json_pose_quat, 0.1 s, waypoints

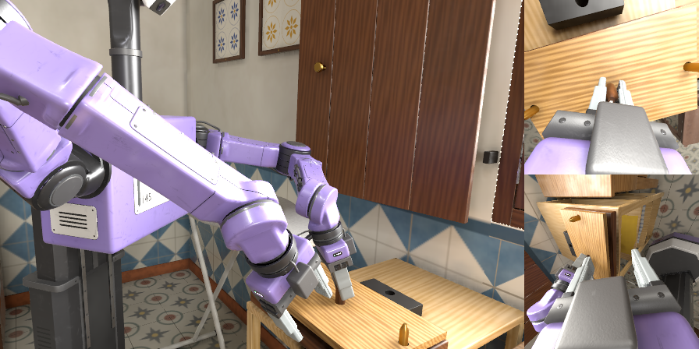R 493 -179 167, 28 50 -82, -41 -71 -57, 70. L 527 70 85, 31 15 -94, 42 -91 -1, 22. Base. Camera 585 -712 476, -30 94 -19, 95 31 2
{"right": {"position": [0.493, -0.179, 0.167], "rotation": [0.290, -0.921, 0.247, -0.076], "gripper": 0.070}, "left": {"position": [0.527, 0.070, 0.085], "rotation": [0.039, -0.962, -0.210, -0.167], "gripper": 0.022}, "base": [0.000, 0.000, 0.000]}

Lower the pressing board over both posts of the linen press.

{"right": {"position": [0.492, -0.179, 0.167], "rotation": [0.291, -0.921, 0.247, -0.078]}, "left": {"position": [0.526, 0.070, 0.080], "rotation": [0.040, -0.962, -0.211, -0.166], "gripper": 0.052}}
